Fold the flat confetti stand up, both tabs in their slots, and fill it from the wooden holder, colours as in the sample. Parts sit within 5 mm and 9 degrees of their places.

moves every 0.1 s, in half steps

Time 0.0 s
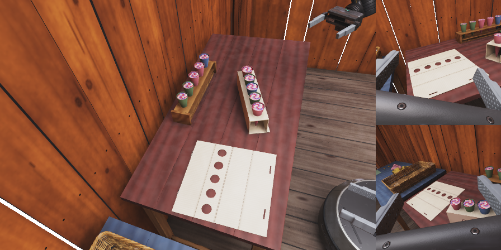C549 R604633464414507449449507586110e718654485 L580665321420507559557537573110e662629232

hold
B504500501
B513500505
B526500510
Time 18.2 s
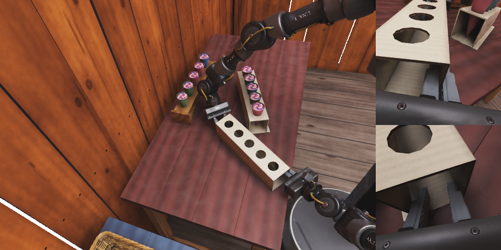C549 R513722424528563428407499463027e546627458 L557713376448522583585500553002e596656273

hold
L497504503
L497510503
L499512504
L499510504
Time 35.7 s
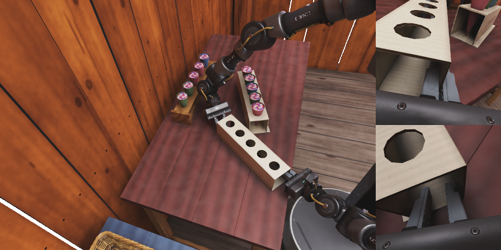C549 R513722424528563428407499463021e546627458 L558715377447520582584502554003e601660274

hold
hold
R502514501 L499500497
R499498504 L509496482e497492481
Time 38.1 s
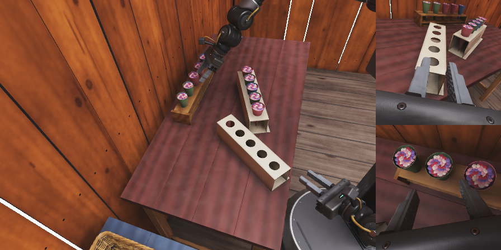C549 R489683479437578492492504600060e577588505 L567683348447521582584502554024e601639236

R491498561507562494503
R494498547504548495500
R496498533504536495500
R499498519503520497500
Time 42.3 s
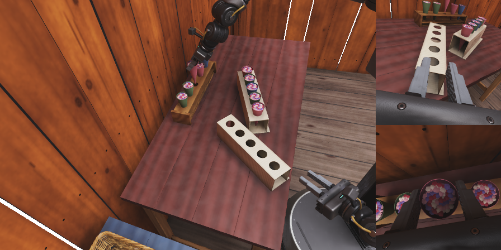C549 R480675494443580519532500595050e568587500 L567683348447521582584502554024e601639236

R512396475500488500500
R527418444500472500500
R542446411500458500500
R554472390500448500500
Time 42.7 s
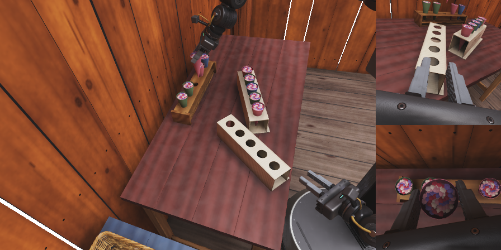C549 R487660480440580506509500600050e578582506 L567683348447521582584502554024e601639236

R560492380500442500500
R563500374498440499500
R563502374498440499500
R565502375499438497500
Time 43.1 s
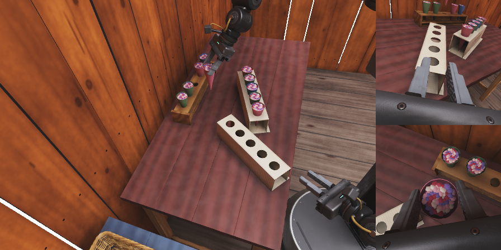C549 R500659454443580480466499594050e583582508 L567683348447521582584502554024e601639236

R567502374499438497500
R567502374498438499500e476498490
R567502378498440499500e465496484
R567500378500440500500
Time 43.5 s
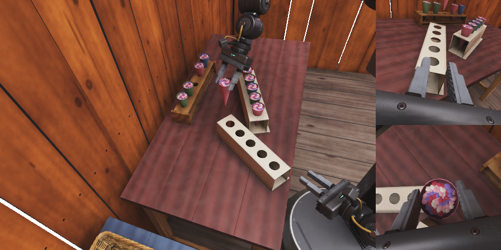C549 R515659428458580458429499570050e579582506 L567683348447521582584502554024e601639236

R570502377500440500500
R569502379498440499500
R570500382499440497500
R570500383499442497500
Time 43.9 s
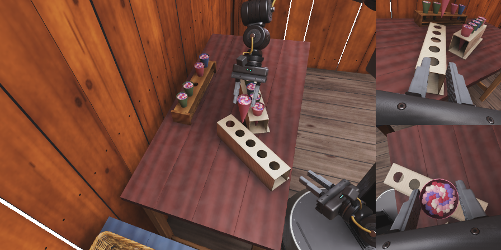C549 R530659402480580444405500533050e566583499 L567683348447521582584502554024e601639236

R570500382500440500500e409504430
R572500382500440500500e406502418
R570500388498442499500e409502404
R565510395498446499500e416508398
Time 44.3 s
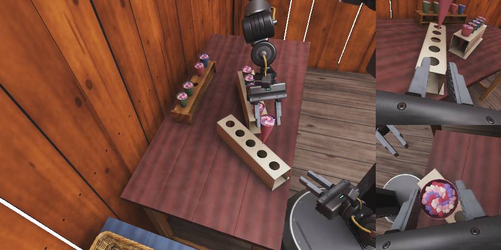C549 R545660378506580440401500489050e546584481 L567683348447521582584502554024e601639236

R558518407500450500500
R537536444500470500500
R514546480500488500500
R502534501
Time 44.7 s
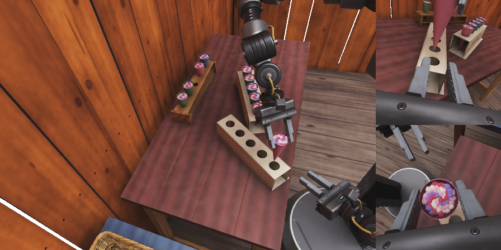C549 R552668367518580443405500470050e536589465 L567683348447521582584501554024e601639236

hold
hold
hold
R501500498
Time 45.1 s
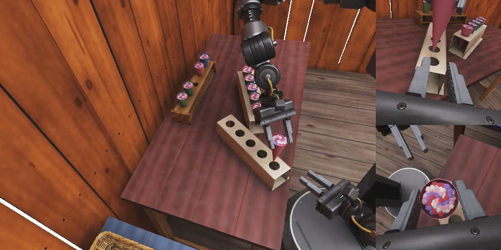C549 R552668367518580443405500470050e536590465 L567683348447521582584502554024e601639236

hold
R502512501
R501536498
R500562496
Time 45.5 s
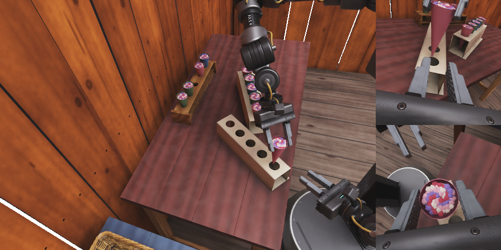C549 R552673367518580443405500470050e536593465 L567683348447521582584502554024e601639236

R500580496
R501586498e506554485
R500582500e508550486
R500568500e508542490
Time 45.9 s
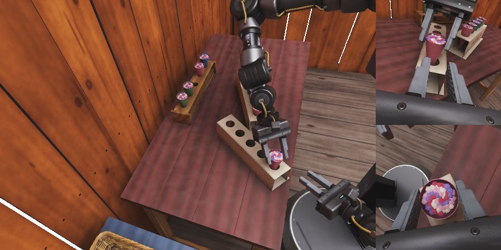C549 R552691367518580443405500470050e537604462 L567683348447521582584502554024e601639236

R502548501e507530494
R500526500e503516497
R500510500e501506498
R500502500500500500513
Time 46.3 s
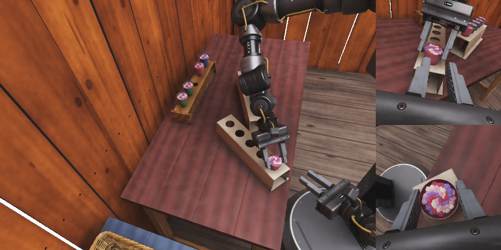C549 R552696366518580443405500470050e538609461 L567683348447521582584502554024e601639236

hold
hold
hold
hold
hold
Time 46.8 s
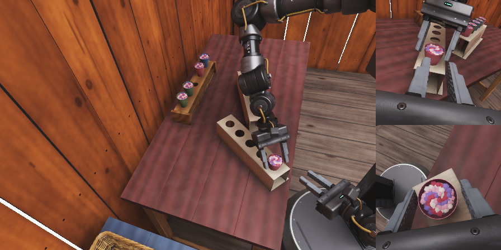C549 R552696367518580443405500470063e538609461 L567683348447521582584502554024e601639236

R499474504
R496448511500502500500
R489432522500504500500
R480428533500510500500
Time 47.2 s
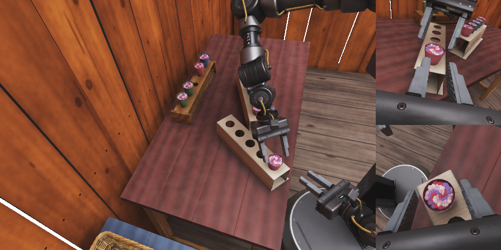C549 R551687369517580442404500472063e538603465 L567683348447521582584502554024e601639236

R456448556500524500500
R434474579500538500500
R423492592498546499500e557476579
R419502595500548500500
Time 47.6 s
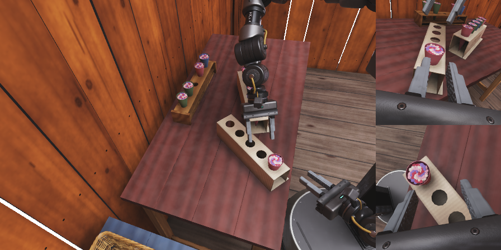C549 R538680384502580440400500496063e547595481 L567683348447521582584502554024e601639236

R417504596500550500500
R417504596500550500500
R416504598500550500500
R419504597500548500500
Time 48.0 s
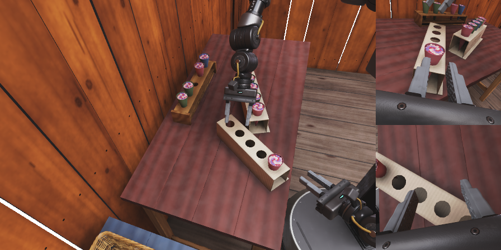C549 R520681405480580443406500533063e559593492 L567683348447521582584502554024e601639236

R416502598500548500500
R418504599502550501500
R421504598502550501500e516492513
R420502599500550500500e510490508
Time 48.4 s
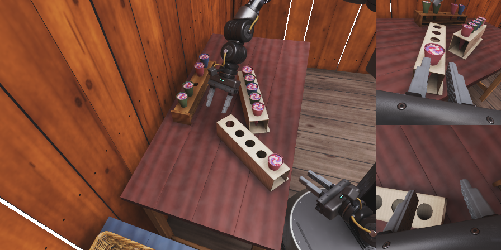C549 R502681427461580454424500565063e565592497 L567683348447521582584502554024e601639236

R419502601500550500500
R420504599502548501500
R423504596502546501500
R427502592502544501500
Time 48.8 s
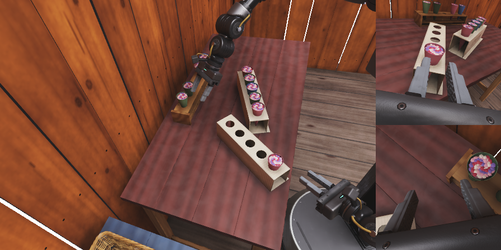C549 R484682449448580471452500588063e565591497 L567683348447521582584502554024e601639236

R445502573502536501500
R460500551502526501500
R482500525500514500500
hold
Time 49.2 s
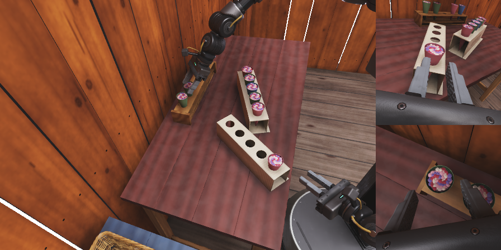C549 R475682460443580482470500596063e563592495 L567683348447521582584502554024e601639236

R500500500
hold
R498502499
R487516495
R477532493500500500497
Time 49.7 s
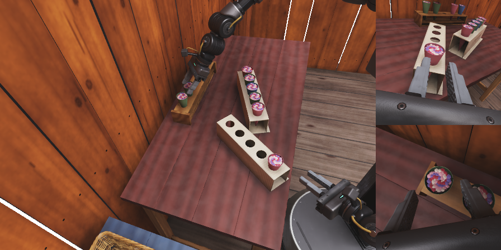C549 R474684460443580482471500596063e562593494 L567683348447521582584502554024e601639236

R471542491
R470542490
R471540491
R477530493501500503497e474518473
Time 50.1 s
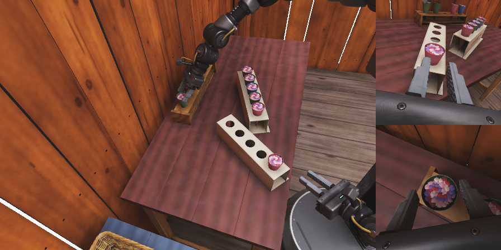C549 R468693458443580482470500596060e555599488 L567683348447521582584502554024e601639236

R489518496
R496504499500500500497
hold
R500498500500500500497
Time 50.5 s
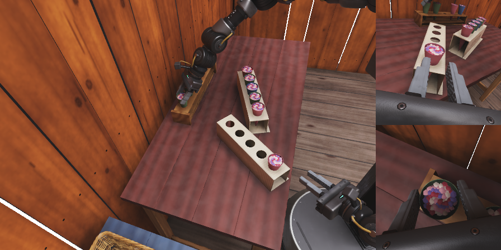C549 R466695458443580482470500595054e553600485 L567683348447521582584502554024e601639236

hold
R500498500500500500497
hold
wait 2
R500476500
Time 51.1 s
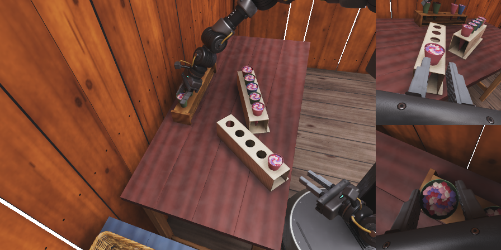C549 R466695458443580482470500595050e553600485 L567683348447521582584502554024e601639236

R500446500
R500420500
R503404499
R507396494500498500500
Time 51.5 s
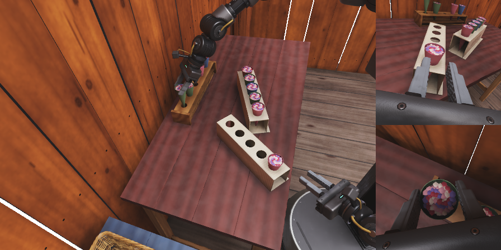C549 R466679458443580482470500596050e556592491 L567683348447521582584502554024e601639236

R515398484500494500500
R535414460500482500500
R558436435500470500500
R575468418501462498500
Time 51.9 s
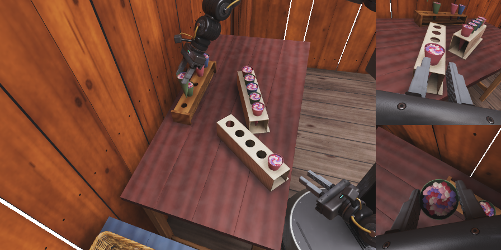C549 R474661450445580475459500591050e563584496 L567683348447521582584502554024e601639236

R584488408501458498500e518488514
R588500403500456500500e512490509
R590502402498456499500e509500506
R591502405498456499500e502504501
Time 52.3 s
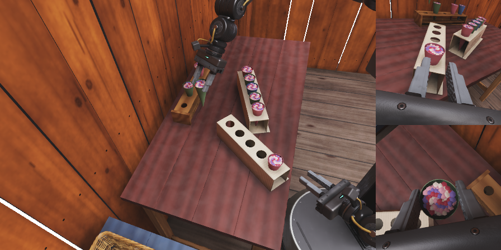C549 R492659430455580460433499574050e566583499 L567683348447521582584502554024e601639236

R594502404498456499500
R591502405501456498500
R591502405501456498500
R594500404498454499500
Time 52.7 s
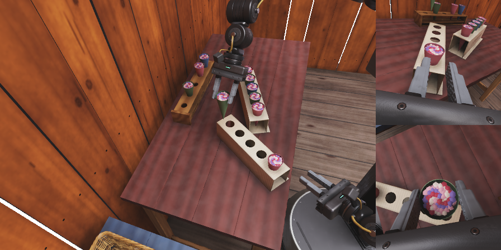C549 R512659410470580448413499549050e563584497 L567683348447521582584502554024e601639236

R593500406498456499500
R592500408499456497500e453502462
R592502409501456498500e445502455
R585510415500460500500e444510446
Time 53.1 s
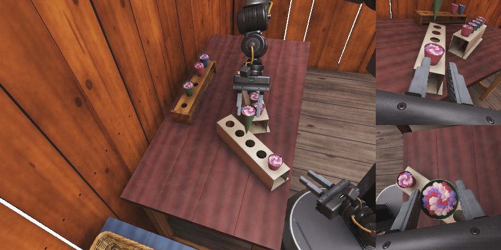C549 R532659390489580441402500518050e553585489 L567683348447521582584502554024e601639236

R574524426500466500500
R546538456498478499500
R517546485
R504532501
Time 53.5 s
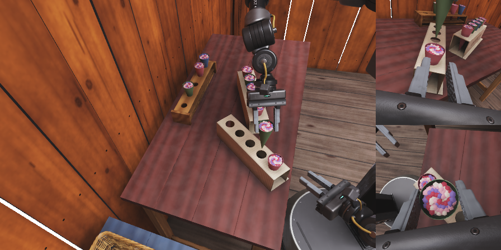C549 R543667379499580440400500501050e546591480 L567683348447521582584501554024e601639236

R500512504500500500500
hold
hold
hold
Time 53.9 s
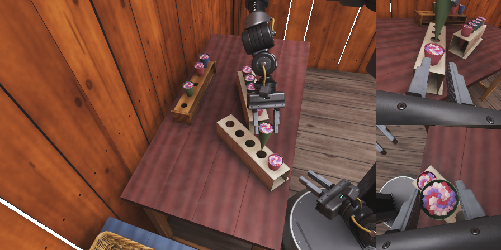C549 R543668380499580440400500501050e546592480 L567683348447521582584502554024e601639236

hold
R499522497
R498548495
R498572495
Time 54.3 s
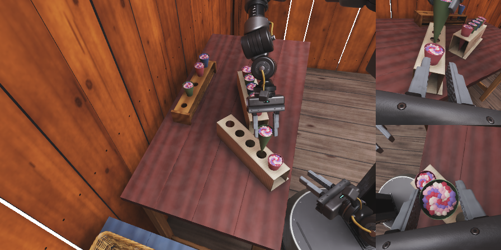C549 R543673379499580440400500501050e546595479 L567683348447521582584502554024e601639236

R498586495
R501588498e500548483
R502576501
R502556501
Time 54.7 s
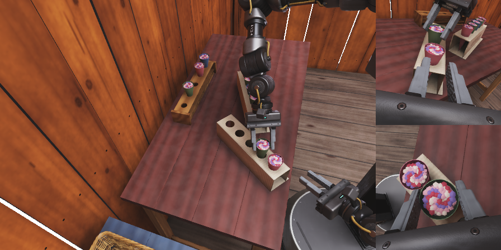C549 R542691379499580440400500501050e546605476 L567683348447521582584502554024e601639236

R502538501
R500516500
R500506500500500500513
R500500500
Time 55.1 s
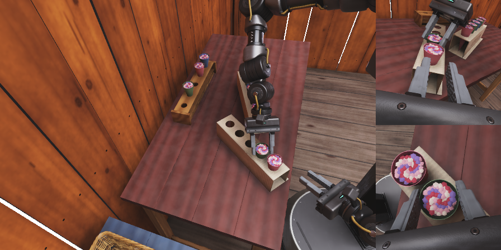C549 R542696379499580440400500501054e547609475 L567683348447521582584502554024e601639236

hold
hold
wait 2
R500474504
R499448513
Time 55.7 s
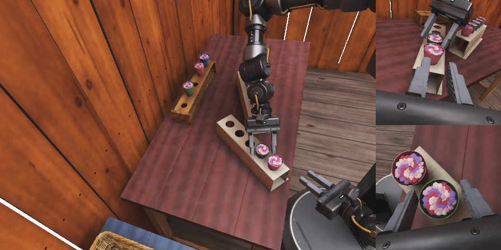C549 R542694379500580440400500501063e547607475 L567683348447521582584502554024e601639236

R497430525500506500500
R493428540500512500500
R480448572500526500500
R468476602500540500500
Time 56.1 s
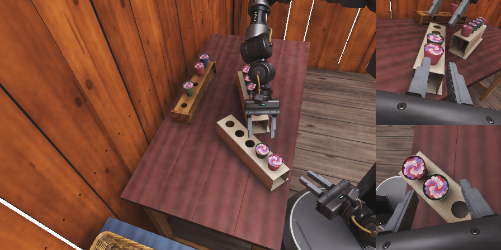C549 R540681388493580441401500511063e553598486 L567683348447521582584502554024e601639236

R462494618500550500500e587470580
R460500622500552500500e587472569
R460504622500554500500e584474559
R461504620499554502500e578474548
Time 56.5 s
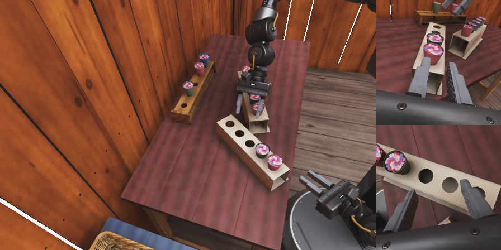C549 R532680414471580447412500548063e572592501 L567683348447521582584502554024e601639236

R461502625499554502500
R462502623500552500500
R461504626500552500500
R463502625499552502500
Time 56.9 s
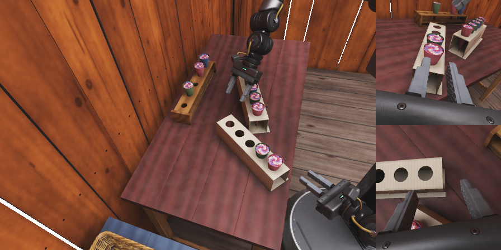C549 R523681442453580462438500578063e586587509 L567683348447521582584502554024e601639236

R465502626502552501500
R465502626502554501500
R463502625502554501500
R465504626500554500500
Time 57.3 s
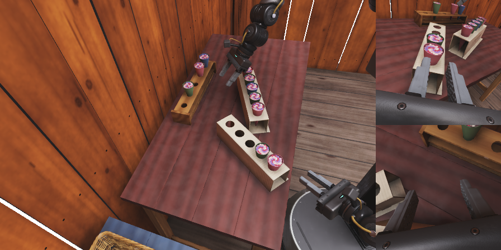C549 R515681469442580484473500596063e592584511 L567683348447521582584502554024e601639236

R467504627500554500500
R468502629501554503500
R469500628501552503500
R469502628500552500500
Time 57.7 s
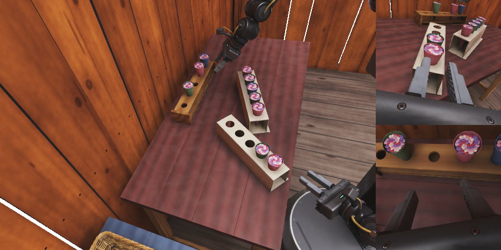C549 R508682497439579507512500599063e593583511 L567683348447521582584502554024e601639236

R470502624500552500500
R474504614502550501500
R479502591502540501500
R485500565501528498500
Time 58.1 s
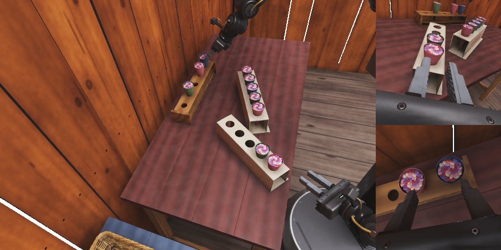C549 R502682521445579528546500589063e588586509 L567683348447521582584502554024e601639236

R491500533501514498500
hold
hold
hold
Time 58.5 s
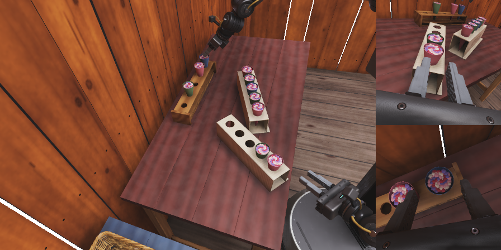C549 R501682525448579531551500586063e586587509 L567683348447521582584502554024e601639236

hold
hold
R490516504
R479534511500500500497
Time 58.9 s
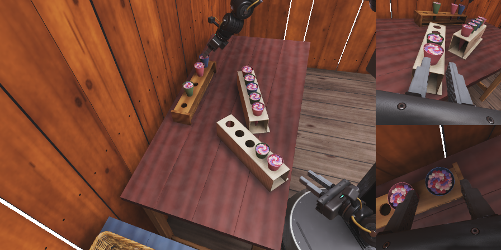C549 R500685526448579531551500586063e585587508 L567683348447521582584502554024e601639236

R474542516
R472540517
R474536516502500501497
R480530512
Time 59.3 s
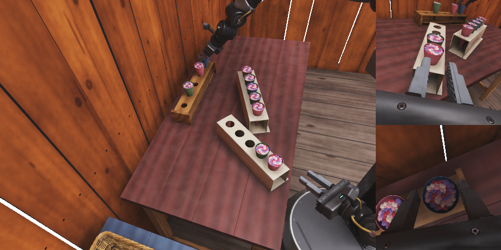C549 R494693529448579532551499586057e577594504 L567683348447521582584502554024e601639236

R491518507499500502497
hold
hold
R501498498500500500497
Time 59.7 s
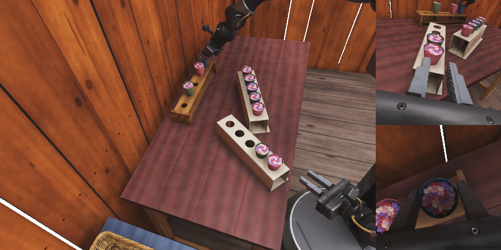C549 R493695530447579531551500586051e575596503 L567683348447521582584502554024e601639236

hold
R500500500500500500497
R500500500
hold
hold
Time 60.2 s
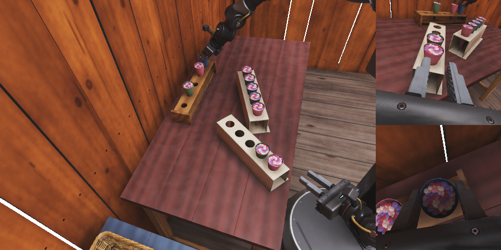C549 R493695530447579531551500586050e575596503 L567683348447521582584502554024e601639236

R500474500
R500444500
R500414500
R501398498
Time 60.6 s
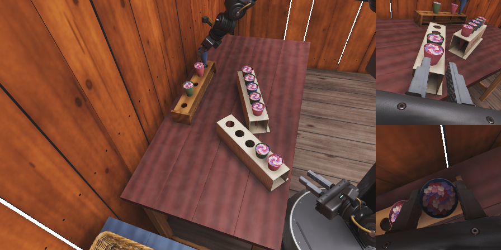C549 R493682530447579531551500586050e580590506 L567683348447521582584502554024e601639236

R504392491500496500500
R505396476501490498500
R512418442501476498500
R522442407500460500500
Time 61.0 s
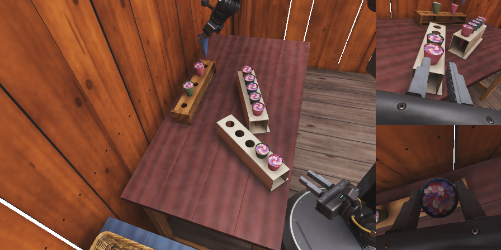C549 R495662521444579525540500592050e590582510 L567683348447521582584502554024e601639236

R527470382500450500500
R532490371500444500500
R533500369498444499500
R533504369498444499500
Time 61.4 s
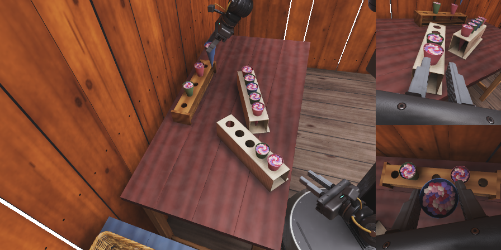C549 R502659494439579501501499600050e598578513 L567683348447521582584502554024e601639236

R533504367498442499500e511502504
R537502364498440499500
R538500367498442499500
R538500367498442499500
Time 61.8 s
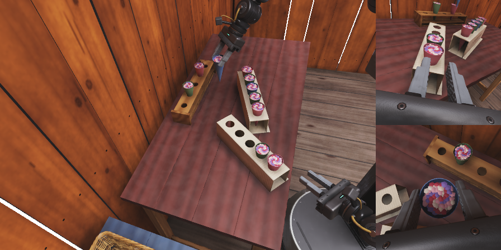C549 R510659466444579476459499591050e599579513 L567683348447521582584502554024e601639236

R538502365498442499500
R540504367498442499500
R539502369500442500500
R541500370500444500500
